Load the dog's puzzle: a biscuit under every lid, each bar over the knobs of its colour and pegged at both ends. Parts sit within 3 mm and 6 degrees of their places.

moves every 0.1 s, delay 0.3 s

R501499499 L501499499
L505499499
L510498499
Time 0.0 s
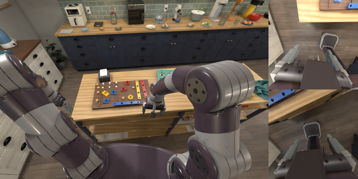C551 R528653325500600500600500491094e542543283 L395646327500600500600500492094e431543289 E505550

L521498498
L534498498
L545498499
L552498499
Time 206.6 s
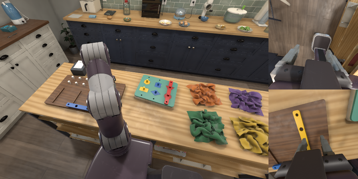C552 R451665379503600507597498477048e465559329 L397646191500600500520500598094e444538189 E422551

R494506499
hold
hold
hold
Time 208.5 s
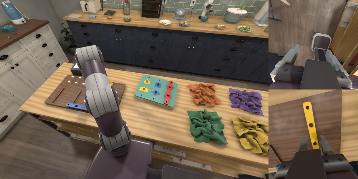C552 R443671379502600507598499478048e460564332 L397646191500600500520500598094e443538189 E422551

R501519499
R501513499
R501508499
hold
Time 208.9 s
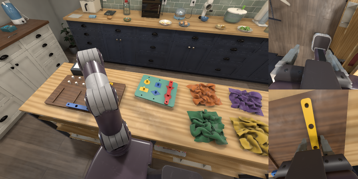C552 R443679379503600507598499478048e459569335 L397646191500600500520500598094e444538189 E422551

hold
hold
R500499499499499500472
hold
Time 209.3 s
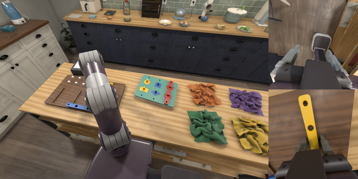C552 R443683379503600507598499478048e458571336 L397646191500600500520500598094e443538189 E422551

R501499499500500500500
hold
hold
hold
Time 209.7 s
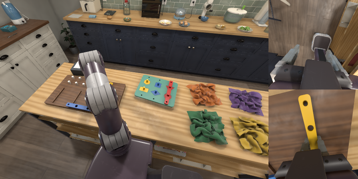C552 R443683379502600506598499479029e458571336 L397646191500600500520500598094e444538189 E422551

R500493499
R501486499
R505475500
R511467502
R524464505500502500500
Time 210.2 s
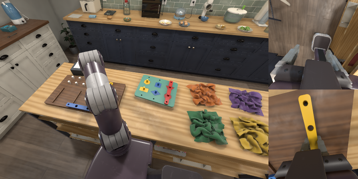C552 R443680379503600506598499479029e459569335 L397646190500600500520500598094e444538189 E422551

R536468509
R545475511500503500500
R549483512500503500500
R551488513500503500500
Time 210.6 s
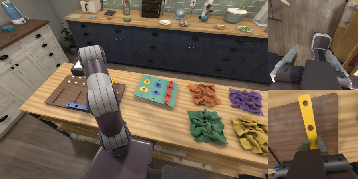C552 R452667381502600507597500477029e466561331 L397646191500600500520500598094e444538189 E422551

R552492513500503499500
R552496513500503499500
R553498513500503499500
R554499513500503500500
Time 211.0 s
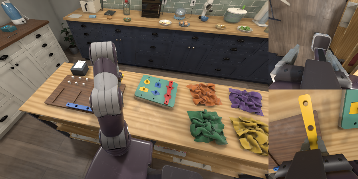C552 R472662387501600506596500473029e477559332 L397646191500600500520500598094e443538189 E422551

R553500513500503500500
R552501513
R553502513501503499500
R552504512501503499500
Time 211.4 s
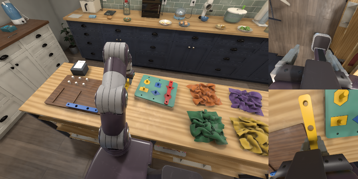C552 R493662393501600506595501469029e487562335 L397646191500600500520500598094e443538189 E422551

R550506512501503499500
R542510510500502499500
R533512508500502499500
R521511505
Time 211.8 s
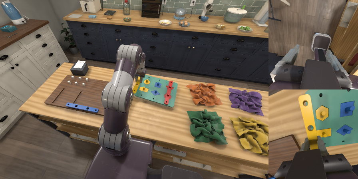C552 R514664398501600506594501466029e498568339 L397646190500600500520500598094e443538189 E422551

R511509503
R503505500
R500502499
hold
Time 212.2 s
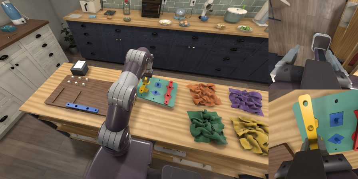C552 R524668401502600506593500464029e504574342 L397646190500600500520500598094e443538188 E422551

hold
hold
hold
hold
R499498499
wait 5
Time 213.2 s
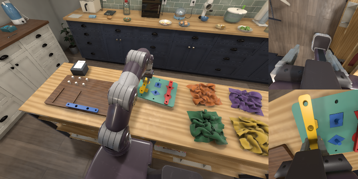C552 R524669401502600506593500464029e504574343 L397646190500600500520500598094e443538189 E422551

hold
R499500499
R499502498
R499504498
R500504499
R500504499
R500504499
R499504499
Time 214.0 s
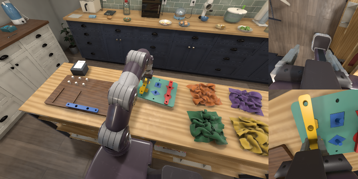C552 R524671401502600506593500464029e504575343 L397646190500600500520500598094e443538189 E422551

R500504499
R500504499
R500504499
R499504499
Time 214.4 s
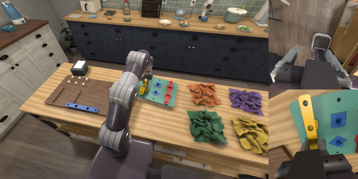C552 R524673401502600506593500464029e504577344 L397646190500600500520500598094e443538189 E422551

R499504499
R500504499
R500504499
R500504499
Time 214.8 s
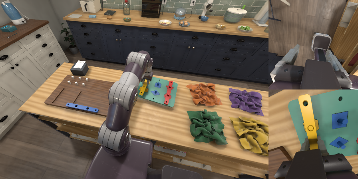C552 R524675401502600506593500464029e504578344 L397646190500600500520500598094e443538189 E422551

R499504499
R499504499
R500504499
R500504499
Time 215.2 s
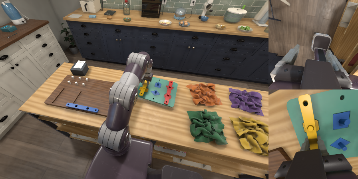C552 R524677401502600506593500464029e504579345 L397646190500600500520500598094e443538189 E422551

R500504499
R499503499
hold
hold
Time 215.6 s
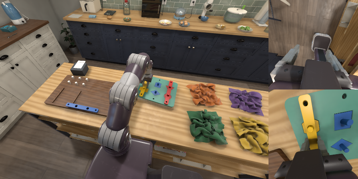C552 R524680401502600506593500464029e505581345 L397646190500600500520500598094e443538189 E422551

R500499500500500500500
hold
hold
hold
hold
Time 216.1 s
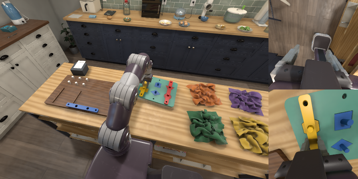C552 R524680401503600506593500464029e505581346 L397646191500600500520500598094e443538189 E422551

R499499499500500500519
hold
hold
R500499499
R500498499
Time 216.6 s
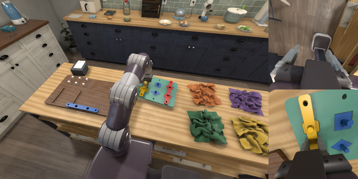C552 R524680401503600506593500464047e504581345 L397646190500600500520500598094e443538189 E422551

R500493498
R497486497500499500500
R490475494500496500500
R479468490500492500500
R466470485500486500500
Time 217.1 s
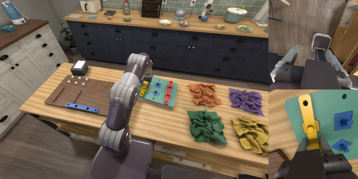C552 R524678401503600506593500464048e504579344 L397646190500600500520500598094e443538189 E422551

R456478481500482500500
R452486479500481500500
R451490479500480501500
R452494478499480501500
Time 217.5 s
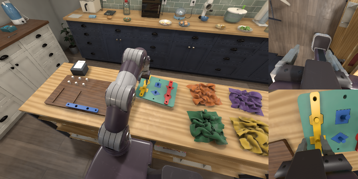C552 R514667396502600507598499479048e497567338 L397646190500600500520500598094e443538189 E422551

R452496478500480501500
R451497478500480501500
R450498477500480501500
R451499478500480501500
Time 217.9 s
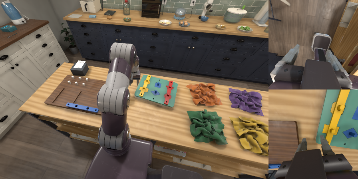C552 R494664388500600507600499506048e487559332 L397646191500600500520500598094e443538189 E422551

R452500478500480501500
R451499478500480501500
R452499478500480502500
R451499477500480502500
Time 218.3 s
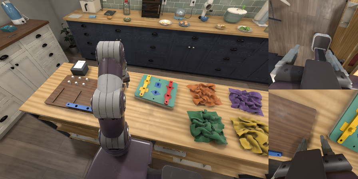C552 R474663379498600508594499534048e478555326 L397646191500600500520500598094e443538189 E422551

R452499478500480501500
R451499478500480501500
R451500478500480502500
R451500478500480502500
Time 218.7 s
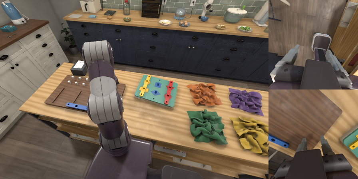C552 R454663370495600507580500559048e469554322 L397646191500600500520500598094e443538189 E422551

R451500477500480502500
R452501477500480502500
R452502477500480502500
R451504478499480502500
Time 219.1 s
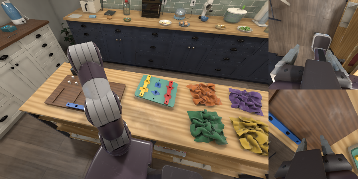C552 R435663361492600506560500580048e460554318 L397646191500600500520500598094e443538189 E422551

R453506479499481502500
R459508481500483502500
R468509484500487501500
R480510490500492501500
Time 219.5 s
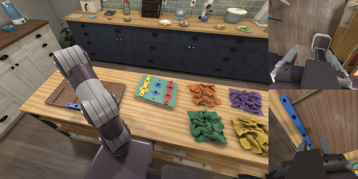C552 R415665352490599503536501593048e450557316 L397646191500600500520500598094e444538189 E422551

R490509495500496501500
R497505498
R500501499500499501500
R500499499
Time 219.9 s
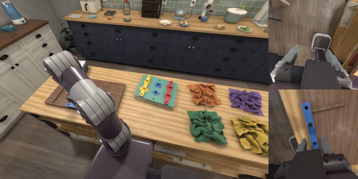C552 R404669347489599501520501598048e444560316 L397646191500600500520500598094e444538189 E422551

hold
hold
hold
hold
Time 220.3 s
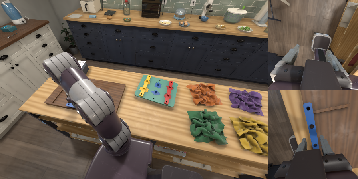C552 R403670347488599501519501598048e444561316 L397646191500600500520500598094e444538189 E422551

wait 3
R502499500
hold
hold
R501502499
R502506499
R503513499501501500500
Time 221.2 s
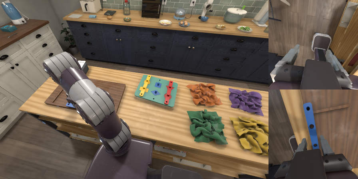C552 R403670347488599501519501598048e444561316 L397646191500600500520500598094e444538189 E422551

R504518499
R503519499501500500500
R501516499
R501511499
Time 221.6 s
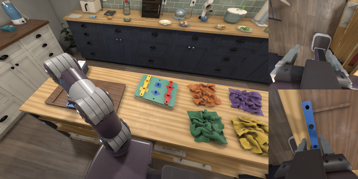C552 R404675347488599502520501598048e442563317 L397646191500600500520500598094e444538189 E422551

R501507499
hold
hold
hold
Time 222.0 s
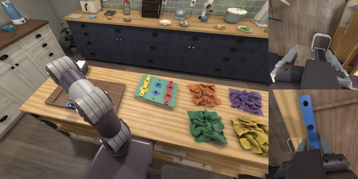C552 R404681347488599502520500598048e441567319 L397646191500600500520500598094e444538189 E422551

R501499500500500500472
hold
hold
hold
hold
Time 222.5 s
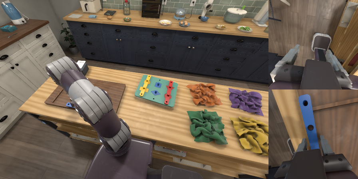C552 R404681347488599502520500598029e440567319 L397646191500600500520500598094e444538189 E422551

hold
R501493499
R502486499
R507474501500502500500
R516466504500505500500
R529465509500510500500
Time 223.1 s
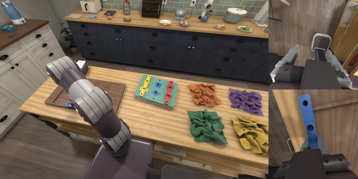C552 R404679347488599502520500598029e441565318 L397646191500600500520500598094e444538189 E422551

R542472513500515499500
R550480515500517499500
R553486516500518499500
R554492516500519498500
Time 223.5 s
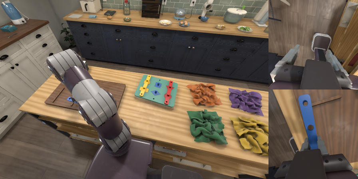C552 R415666350488599504533500595029e451556315 L397646191500600500520500598094e444538189 E422551

R556495517499519498500
R555497517500519498500
R556498517500519499500
R556499516500519499500
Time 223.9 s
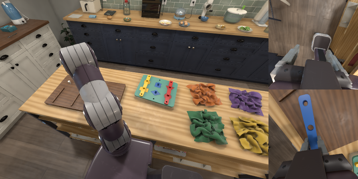C552 R436662357490599506556501583029e463552315 L397646191500600500520500598094e443538189 E422551

R556499516500519499500
R556499516500519498500
R555499516500519498500
R555499516500519498500
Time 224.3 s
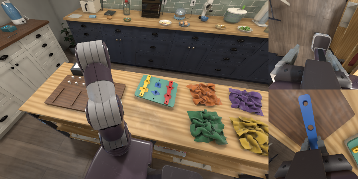C552 R459662364492599508576501565029e473551318 L397646191500600500520500598094e443538189 E422551

R556499517500519499500
R555499516499519499500
R555500516499519499500
R556500516500519499500
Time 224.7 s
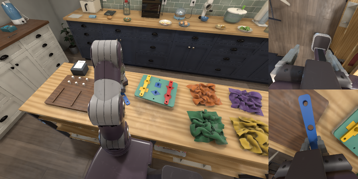C552 R481662371495600508591501542029e483552321 L397646191500600500520500598094e443538189 E422551

R556499516500519499500
R556499516500519499500
R555500515500519499500
R555501515500519499500
